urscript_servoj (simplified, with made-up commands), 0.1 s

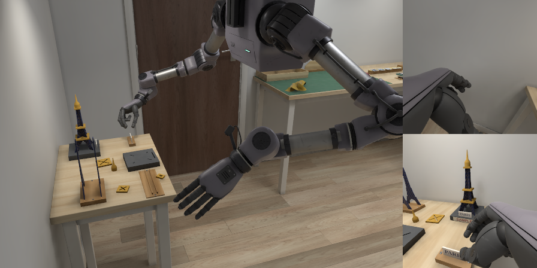R joints -5 49 74 113 -46 -35, 434 -465 75, 12 62 -77, 99 0 15, 18, tips 15 30 125, 22 63 125, 5 63 125, -11 40 66, -27 37 59. L joints -47 47 131 -6 -32 102, 348 328 191, 37 -53 -77, -82 -58 1, 96, tips 15 12 123, 26 -105 124, 5 -106 125, -16 -106 122, -40 -102 103. Torso joints 639. Base. Camera 556 1052 700, -27 -87 -41, -95 30 -1
right: servoj([-0.0938, 0.8540, 1.2900, 1.9637, -0.8106, -0.6150])
right: rq_move(207)
right: set_thumb([0.015, 0.030, 0.125])
right: set_index([0.022, 0.063, 0.125])
right: set_middle([0.005, 0.063, 0.125])
right: set_ring([-0.011, 0.040, 0.066])
right: set_little([-0.027, 0.037, 0.059])
left: servoj([-0.8138, 0.8122, 2.2787, -0.1077, -0.5543, 1.7875])
left: rq_move(0)
left: set_thumb([0.015, 0.012, 0.123])
left: set_index([0.026, -0.105, 0.124])
left: set_middle([0.005, -0.106, 0.125])
left: set_ring([-0.016, -0.106, 0.122])
left: set_little([-0.040, -0.102, 0.103])
set_torso([0.639])
set_base([0.000, 0.000, 0.0000])

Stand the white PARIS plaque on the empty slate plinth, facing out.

right: servoj([-0.0946, 0.8537, 1.2917, 1.9625, -0.8093, -0.6139])
right: set_index([0.022, 0.063, 0.126])
right: set_middle([0.005, 0.064, 0.125])
right: set_ring([-0.011, 0.040, 0.065])
right: set_little([-0.027, 0.037, 0.060])
left: servoj([-0.8148, 0.8146, 2.2776, -0.1099, -0.5524, 1.7919])
set_base([0.000, -0.003, 0.0010])
